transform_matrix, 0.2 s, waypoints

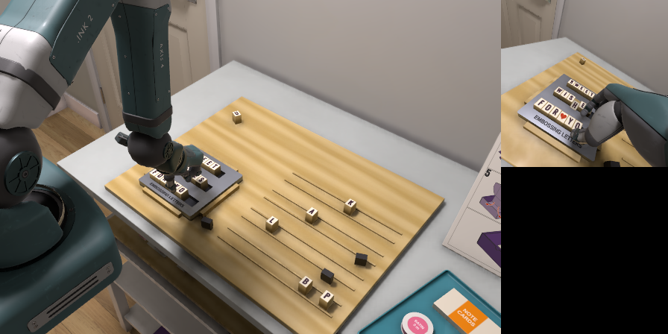R 427 158 870, -6 24 -97, 100 0 -7, 18, tips 15 24 124, 16 70 126, 7 44 72. Base. Camera -41 -484 1627, 54 50 -68, 67 -74 -1
matrix: 0.012 0.998 -0.065 0.427 0.971 0.004 0.237 0.158 0.237 -0.066 -0.969 0.870; gripper: 0.018; thumb: 0.015 0.024 0.124; index: 0.016 0.070 0.126; middle: 0.007 0.044 0.072
base: 0.000 0.000 0.000

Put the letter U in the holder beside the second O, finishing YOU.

matrix: 0.014 0.998 -0.069 0.441 0.972 0.003 0.233 0.163 0.233 -0.070 -0.970 0.882; gripper: 0.016; index: 0.015 0.070 0.125; middle: 0.007 0.044 0.074
